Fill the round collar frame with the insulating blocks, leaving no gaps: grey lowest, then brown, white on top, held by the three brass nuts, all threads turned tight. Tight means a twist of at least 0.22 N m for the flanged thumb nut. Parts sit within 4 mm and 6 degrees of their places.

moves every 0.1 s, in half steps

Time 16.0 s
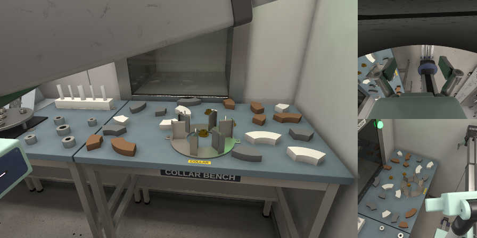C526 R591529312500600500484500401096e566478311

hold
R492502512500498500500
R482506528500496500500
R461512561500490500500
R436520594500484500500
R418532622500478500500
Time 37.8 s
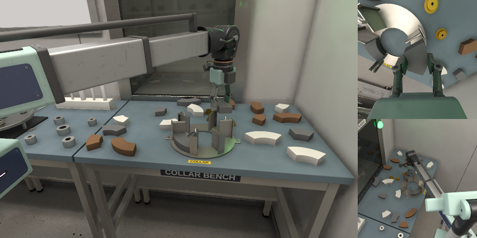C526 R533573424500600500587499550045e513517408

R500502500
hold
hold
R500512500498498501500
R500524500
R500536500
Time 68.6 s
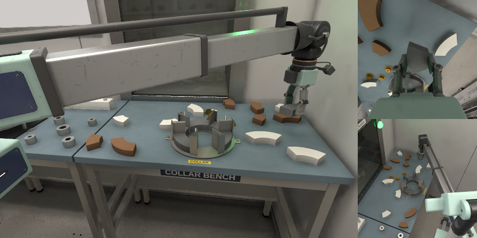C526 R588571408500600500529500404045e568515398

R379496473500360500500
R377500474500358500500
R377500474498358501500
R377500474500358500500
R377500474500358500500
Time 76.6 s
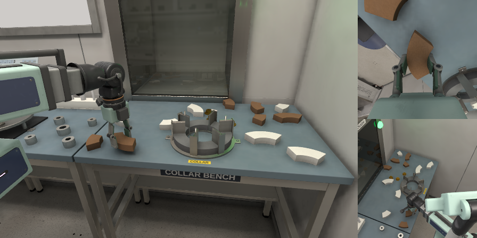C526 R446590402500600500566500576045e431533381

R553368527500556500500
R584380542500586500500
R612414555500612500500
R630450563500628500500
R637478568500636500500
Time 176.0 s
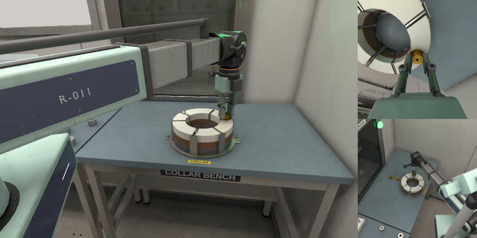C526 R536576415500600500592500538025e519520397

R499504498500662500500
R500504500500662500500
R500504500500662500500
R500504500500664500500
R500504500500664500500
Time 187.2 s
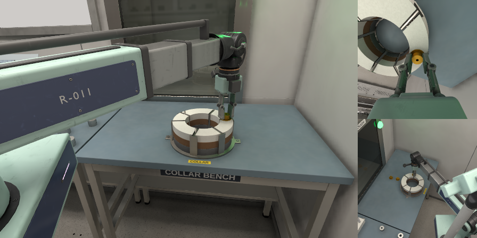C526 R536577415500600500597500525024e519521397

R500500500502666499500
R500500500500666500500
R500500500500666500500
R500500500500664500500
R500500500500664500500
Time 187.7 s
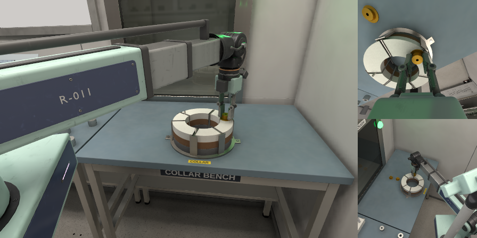C526 R536577415500600500564500423024e519521397

R500500500500664500500
R500500500500666500500
R500500500500666500500
R500500500500666500500
R500500500500666500500
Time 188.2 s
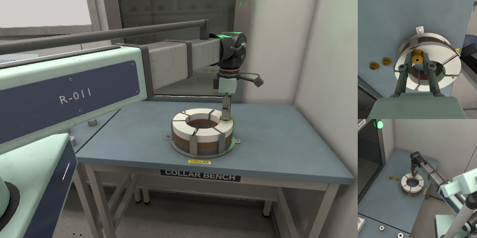C526 R536577415500600500459500409024e519521397

R500500500500666500500
R500500500500666500500
R500500500500666500500
R500500500500666500500
R500500500500664500500
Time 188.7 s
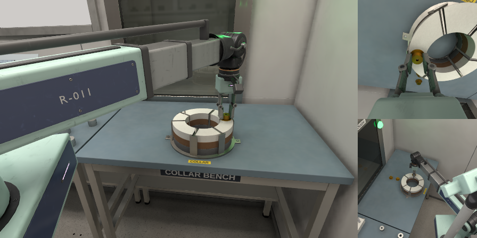C526 R536577415500600500400500498024e518521397

R500500500500656500500
R500500500500616500500
hold
hold
hold
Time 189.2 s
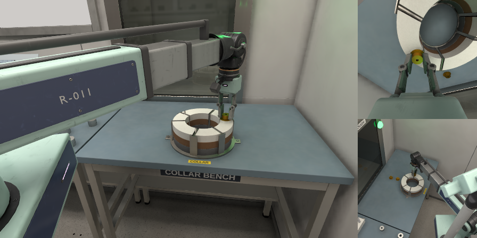C526 R536577415500600500417500556024e518521397

hold
hold
R500500500500450500510
R500500500500400500509
R500500500500358500500
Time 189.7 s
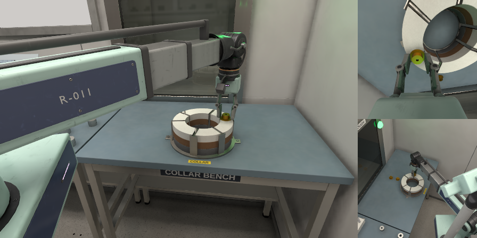C526 R536577415500600500405500530034e518521397

R500500500500342500500
R500500500500338500500
R500500500500336500500
R500500500500336500500
R500500500500334500500
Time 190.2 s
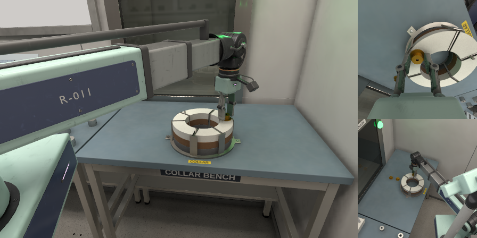C526 R536577415500600500430500429034e518521397

R500500500500334500500
R500500500500334500500
R500500500500336500500
R500500500500336500500
R500500500500336500500
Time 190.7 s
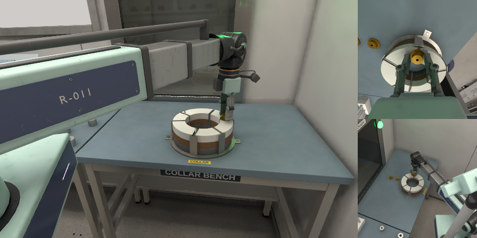C526 R536577415500600500534500406034e518521397

R500500500500334500500
R500500500499334498500
R500500500499334498500
R500500500499334498500
R500500500498336501500
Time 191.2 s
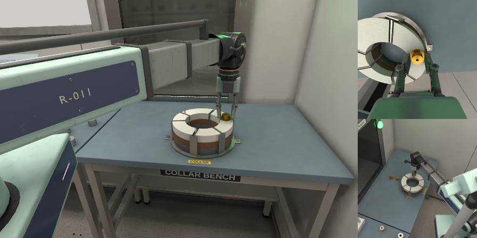C526 R536577415500600500600500490034e518521397

R500500500498336501500
R500500500500336500500
R500500500500334500500
R500500500500334500500
R500500500500334500500
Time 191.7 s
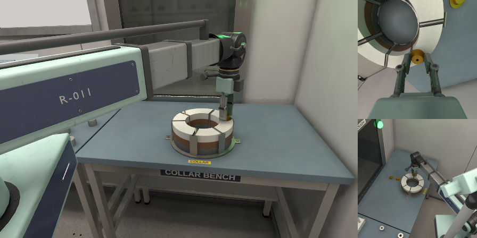C526 R536577415500600500552500585034e518521397

R500500500500352500479
R500500500500434500500
R500500500500532500500
R500500500500610500500
R500500500500648500500
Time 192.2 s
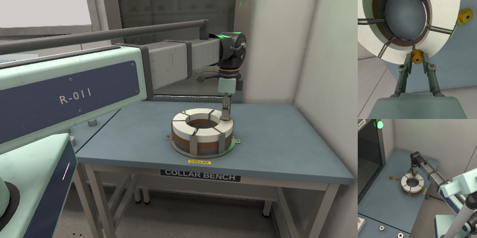C526 R536577415500600500542500591025e518521397

R500500500500662500500
R500500500500664500500
R500500500500666500500
R500500500500666500500
R500500500500666500500
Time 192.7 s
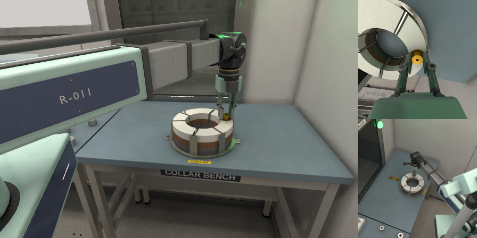C526 R536577415500600500600500502025e518521397

R500500500500666500500
R500500500500664500500
R500500500500664500500
R500500500500664500500
R500500500500666500500
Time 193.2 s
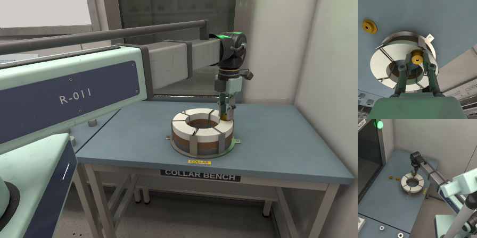C526 R536577415500600500546500411025e519521397

R500500500500666500500
R500500500499666498500
R500500500499666498500
R500500500500666500500
R500500500500666500500
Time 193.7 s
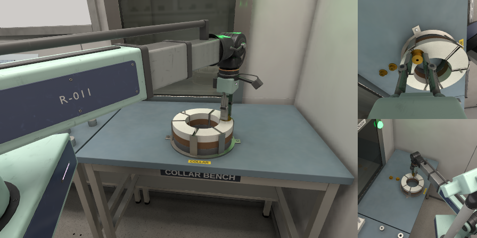C526 R536577415500600500439500421025e518521397

R500500500500666500500
R500500500500666500500
R500500500500664500500
R500500500500664500500
R500500500500656500500
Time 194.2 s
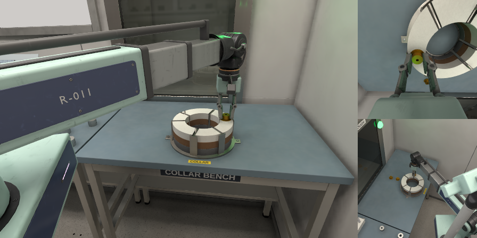C526 R536577415500600500402500520025e519521397

R500500500500616500500
R500500500500568500500
hold
hold
hold
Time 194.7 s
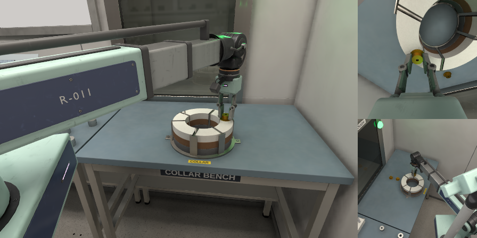C526 R536577415500600500418500557025e519521397

hold
R500500500500450500510
R500500500500400500509
R500500500500358500500
R500500500500342500500
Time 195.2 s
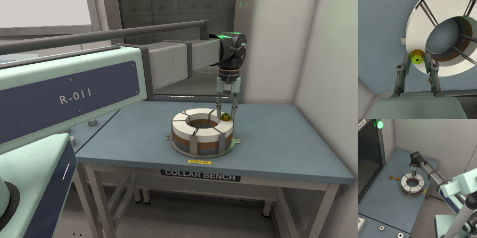C526 R536577415500600500401500510034e519521397

R500500500500336500500
R500500500500336500500
R500500500500334500500
R500500500500336500500
R500500500500334500500
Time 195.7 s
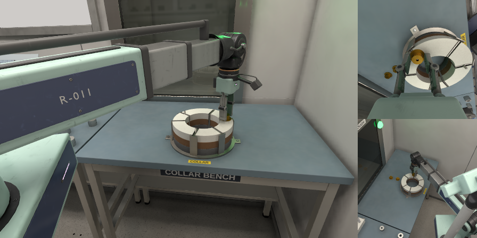C526 R536577415500600500448500415034e518521397

R500500500500334500500
R500500500500334500500
R500500500500336500500
R500500500500336500500
R500500500500336500500
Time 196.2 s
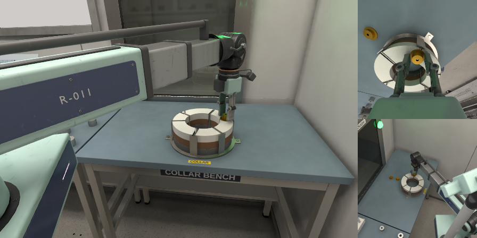C526 R536577415500600500554500416034e518521397

R500500500498334501500
R500500500498334501500
R500500500500334500500
R500500500500334500500
R500500500500336500500
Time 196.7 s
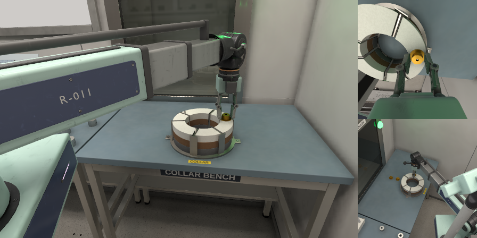C526 R536577415500600500599500513034e518521397

R500500500500336500500
R500500500500336500500
R500500500500334500500
R500500500500334500500
R500500500500350500479
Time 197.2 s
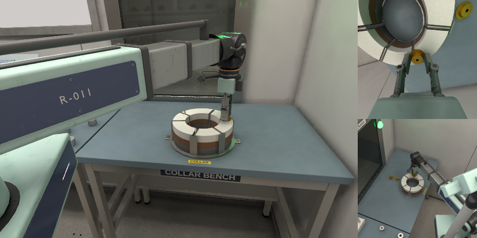C526 R536577415500600500532500595034e518521397

R500500500500432500500
R500500500500526500500
R500500500500602500500
R500500500500640500500
R500500500500652500500
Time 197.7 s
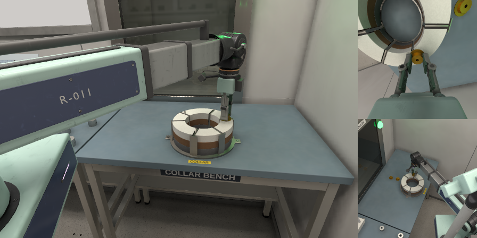C526 R536577415500600500557500582025e518521397

R500500500500654500500
R500500500500654500500
R500500500500654500500
R500500500500656500500
R500500500500656500500
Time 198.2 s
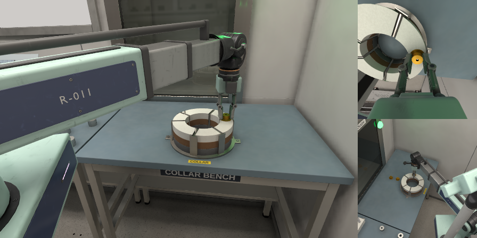C526 R536577415500600500600500491025e519521397

R500500500500656500500
R500502500500656500500
R500504500500656500500
R500506500500656500500
R500510500500654500500
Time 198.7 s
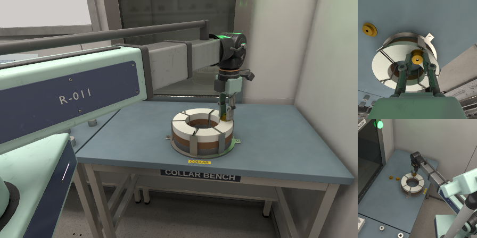C526 R536577415500600500541500409025e519521397

R500512500500654500500
R500514500500654500500
R500516500500656500500
R500516500500656500500
R500514500500656500500
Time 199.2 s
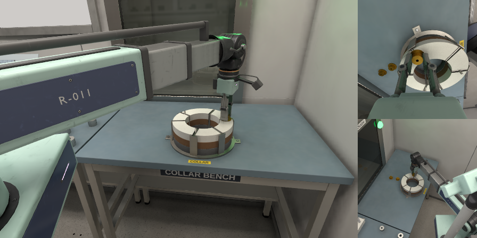C526 R536578415500600500441500419025e518522397

R500514500500656500500
R500514500500656500500
R500514500500658500500
R500514500500650500500
R500514500500610500500
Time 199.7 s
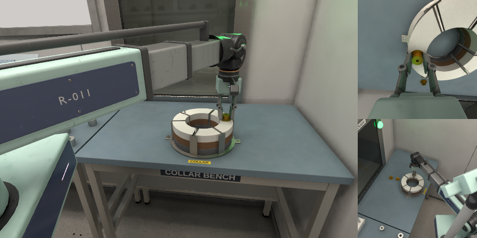C526 R536578414500600500400500509025e519522397

R500514500500564500500
hold
hold
hold
hold
R501506502500502500519
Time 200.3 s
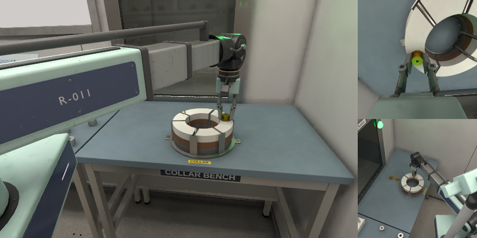C526 R536578414500600500404500527025e518522396

R501498502
R501496502
hold
hold
hold
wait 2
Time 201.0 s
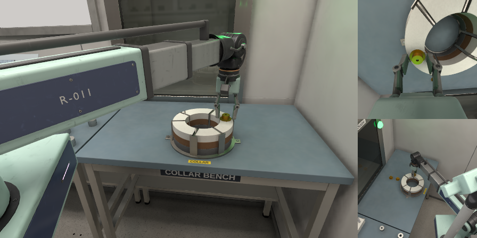C526 R536577414500600500404500527044e518521397

hold
R501484502500498500500
R499468503500492500500
R500464509500468500500
R498474516500440500500
R497488528500406500500
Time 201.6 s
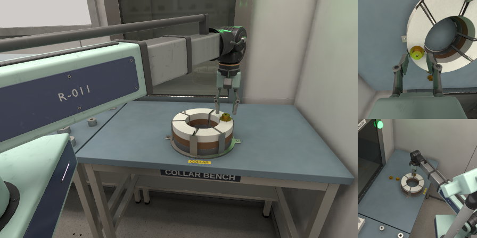C526 R536573416500600500401500515044e518517397

R495494539500382500500
R493498553500366500500
R491500563500360500500
R490500570500356500500
R491502574500356500500
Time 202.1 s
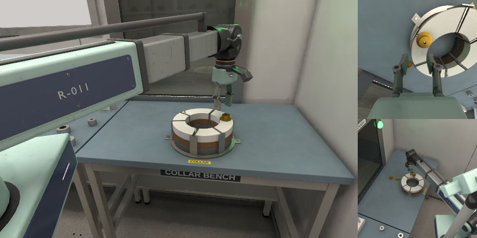C526 R535572426500600500425500434044e518517407

R490500577500354500500
R490500577500354500500
R490500577500354500500
R490500577500356500500
R490500577500356500500
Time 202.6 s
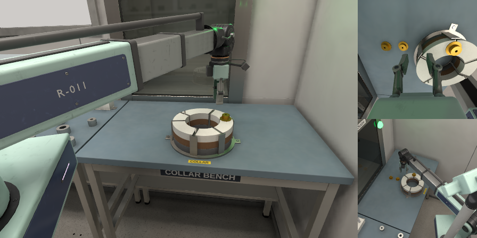C526 R533572441500600500514500401044e517517421

R490500577500356500500
R490500577500356500500
R490502577500356500500
R491500578500356500500
R492500576500356500500
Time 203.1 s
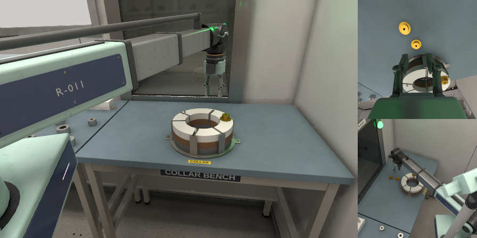C526 R531572456500600500590500457044e516517435

R492502571500358500500
R492510565500358500500
R493538553500364500500
R494566542500374500500
R496580530500402500500
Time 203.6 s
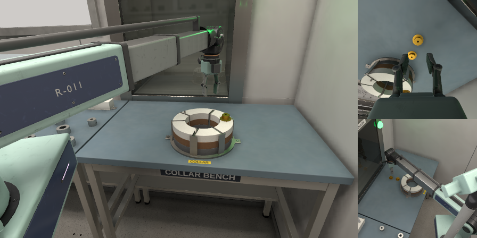C526 R529577468500600500588500548044e516520447

R497576519500432500500
R498556510500462500500
R499538503
R500520500
hold
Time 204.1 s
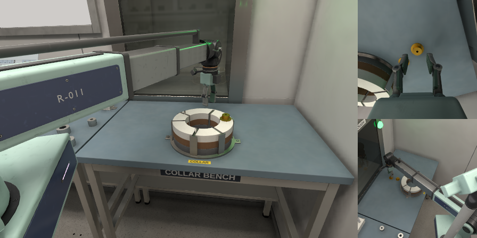C526 R529588471500600500569500572044e516530450

R500504500
hold
hold
R500516500
R502530499
R502546499
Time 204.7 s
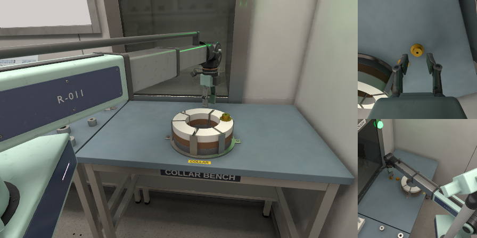C526 R529590471500600500569500572044e516532450

R502548499
R500542500
R500532500500500500469
hold
R500508500
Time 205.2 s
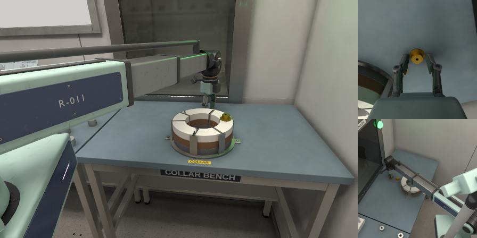C526 R529598471500600500569500572038e516539450

hold
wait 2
R500498500
R500482500
R499456498500498500500
R491414489500488500500
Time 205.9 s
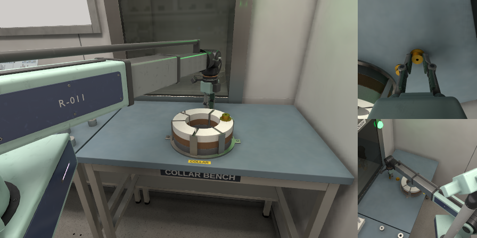C526 R529596471500600500569500572025e516537449

R482378473500470500500
R462368445500440500500
R444378418500410500500
R429416394500386500500
R421452382500372500500
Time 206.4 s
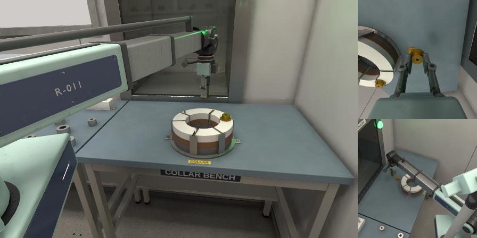C526 R522573460501600500534500594025e508517438

R416480375498366501500
R416492375498364501500
R418498379498368501500
R426502388498378501500
R442506414500404500500
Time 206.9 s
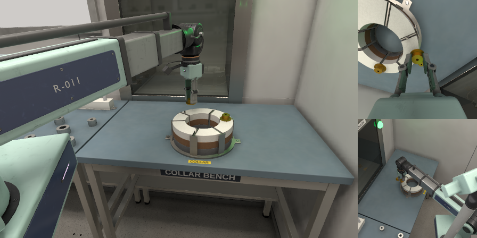C526 R505571436501600500447500585025e492515414

R461512441500434500500
R480512470500464500500
R492512486
R497508497498494501500
R499504498
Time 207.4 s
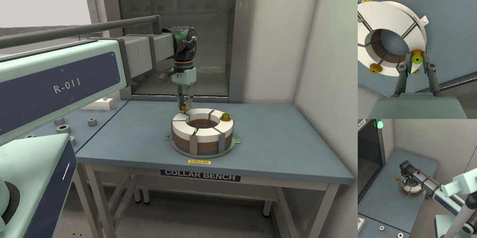C526 R500573428501600500425500566025e487517407

hold
hold
R501502502
R502506504
R502512504
R501514502
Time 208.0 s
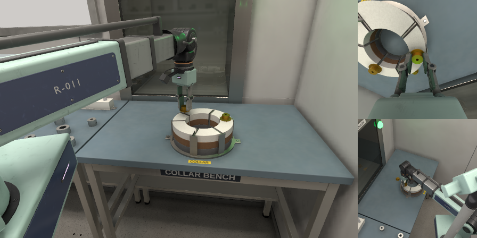C526 R501574428500600499425501566025e487518407

R500514500
R500514500500504500500
R500514500502524499500
R502512499502552499500
R502508499502592499500
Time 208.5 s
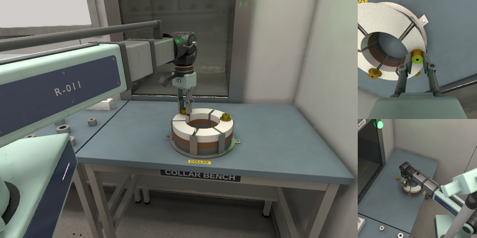C526 R501577428500600500432500573025e487520407

R501504497500624500500
R501504497500648500500
R501504497500658500500
R501504497500662500500
R499504498500662500500
